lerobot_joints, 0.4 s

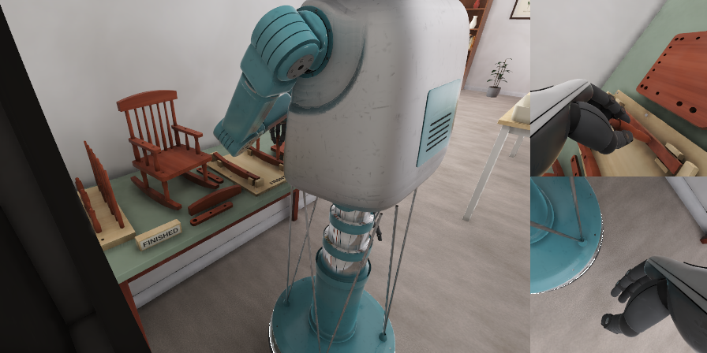R joints 5 33 -81 54 -158 23 -123, 30 -301 465, -67 -6 -74, 74 7 -67, 30, tips 15 24 124, 21 69 125, 4 69 125. L joints 46 -1 -79 97 2 -90 66, 403 -103 841, 6 2 -100, -96 26 -5, 8, tips 15 -35 124, 24 -59 125, 6 -56 124. Torso joints 319. Base. Camera -312 638 1260, 64 -60 -49, -68 -73 0
{"right_j1.pos": 5.1, "right_j2.pos": 33.1, "right_j3.pos": -81.0, "right_j4.pos": 53.7, "right_j5.pos": -158.4, "right_j6.pos": 23.0, "right_j7.pos": -122.7, "right_grip.pos": 31, "right_thumb_x.pos": 14.6, "right_thumb_y.pos": 24.4, "right_thumb_z.pos": 124.0, "right_index_x.pos": 21.1, "right_index_y.pos": 68.9, "right_index_z.pos": 125.4, "right_middle_x.pos": 4.2, "right_middle_y.pos": 69.5, "right_middle_z.pos": 125.0, "left_j1.pos": 46.4, "left_j2.pos": -0.6, "left_j3.pos": -79.0, "left_j4.pos": 97.0, "left_j5.pos": 1.7, "left_j6.pos": -89.9, "left_j7.pos": 66.3, "left_grip.pos": 8, "left_thumb_x.pos": 15.4, "left_thumb_y.pos": -34.6, "left_thumb_z.pos": 123.8, "left_index_x.pos": 24.2, "left_index_y.pos": -58.7, "left_index_z.pos": 125.1, "left_middle_x.pos": 5.9, "left_middle_y.pos": -56.4, "left_middle_z.pos": 124.3, "t1.pos": 319.5, "forward.pos": 0.0, "left.pos": 0.0, "turn_left.pos": 0.0}

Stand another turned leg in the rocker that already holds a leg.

{"right_j1.pos": 5.2, "right_j2.pos": 33.2, "right_j3.pos": -81.0, "right_j4.pos": 53.8, "right_j5.pos": -158.3, "right_j6.pos": 23.1, "right_j7.pos": -122.7, "right_grip.pos": 31, "right_thumb_x.pos": 14.8, "right_thumb_y.pos": 24.2, "right_thumb_z.pos": 124.0, "right_index_x.pos": 21.1, "right_index_y.pos": 69.1, "right_index_z.pos": 125.5, "right_middle_x.pos": 4.2, "right_middle_y.pos": 69.6, "right_middle_z.pos": 124.9, "left_j1.pos": 46.1, "left_j2.pos": -0.4, "left_j3.pos": -79.3, "left_j4.pos": 96.6, "left_j5.pos": 1.3, "left_j6.pos": -89.4, "left_j7.pos": 66.5, "left_grip.pos": 0, "left_thumb_x.pos": 16.9, "left_thumb_y.pos": -48.2, "left_thumb_z.pos": 119.9, "left_index_x.pos": 21.5, "left_index_y.pos": -49.9, "left_index_z.pos": 122.1, "left_middle_x.pos": 6.5, "left_middle_y.pos": -52.2, "left_middle_z.pos": 122.9, "t1.pos": 319.3, "forward.pos": 0.0, "left.pos": 0.0, "turn_left.pos": 0.0}
